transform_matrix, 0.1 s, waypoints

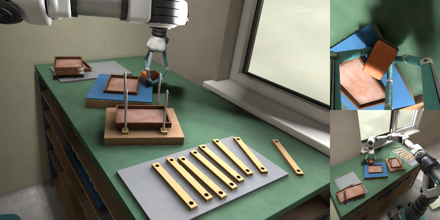R 435 -622 856, 6 9 -99, -90 -42 -9, 37, tips 0 -40 198, 6 17 194, -5 17 193. Base. Camera -721 -491 1290, 88 -16 -44, -13 -99 8
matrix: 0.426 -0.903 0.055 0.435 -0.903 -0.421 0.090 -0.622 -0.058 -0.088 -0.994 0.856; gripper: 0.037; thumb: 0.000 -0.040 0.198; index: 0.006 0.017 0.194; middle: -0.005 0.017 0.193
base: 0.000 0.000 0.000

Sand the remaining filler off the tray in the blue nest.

matrix: 0.422 -0.905 0.057 0.454 -0.904 -0.416 0.097 -0.637 -0.064 -0.093 -0.994 0.858; gripper: 0.022; thumb: 0.000 -0.005 0.190; index: -0.005 -0.003 0.187; middle: 0.005 -0.003 0.186
